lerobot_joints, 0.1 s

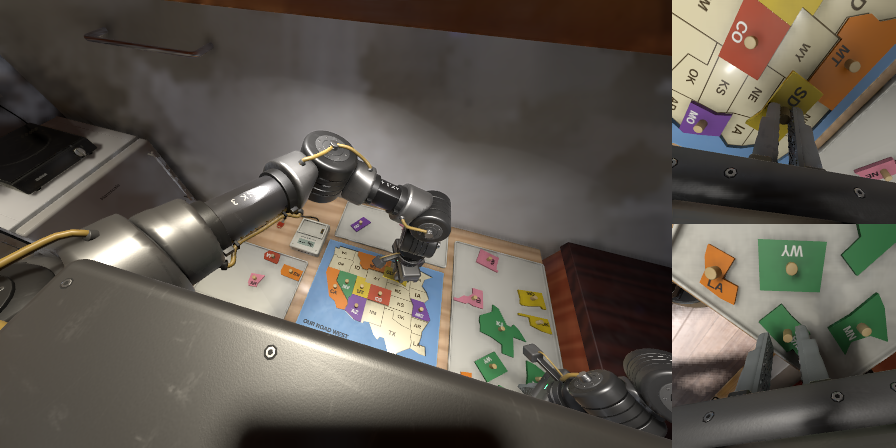R joints 68 77 -124 137 -49 -41 -95, 195 -410 70, 0 0 -100, 78 -62 0, 24. L joints 78 -16 -111 75 -70 -7 111, 414 -94 74, 0 0 -100, 95 31 0, 10. Torso joints 804. Base. Camera 117 17 727, 54 15 -83, 27 -96 0
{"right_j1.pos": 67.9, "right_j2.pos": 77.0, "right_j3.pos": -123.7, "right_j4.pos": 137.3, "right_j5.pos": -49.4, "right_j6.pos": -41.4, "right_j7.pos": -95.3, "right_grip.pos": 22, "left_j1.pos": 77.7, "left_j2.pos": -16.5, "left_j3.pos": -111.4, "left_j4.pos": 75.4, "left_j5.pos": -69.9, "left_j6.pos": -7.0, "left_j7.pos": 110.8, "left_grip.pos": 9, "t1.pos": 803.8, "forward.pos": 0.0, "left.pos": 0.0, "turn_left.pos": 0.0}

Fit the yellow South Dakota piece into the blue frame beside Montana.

{"right_j1.pos": 64.8, "right_j2.pos": 80.0, "right_j3.pos": -123.8, "right_j4.pos": 134.8, "right_j5.pos": -43.4, "right_j6.pos": -41.0, "right_j7.pos": -103.4, "right_grip.pos": 22, "left_j1.pos": 76.0, "left_j2.pos": -19.4, "left_j3.pos": -111.9, "left_j4.pos": 68.6, "left_j5.pos": -69.0, "left_j6.pos": -6.2, "left_j7.pos": 110.0, "left_grip.pos": 0, "t1.pos": 803.8, "forward.pos": 0.0, "left.pos": 0.0, "turn_left.pos": 0.0}
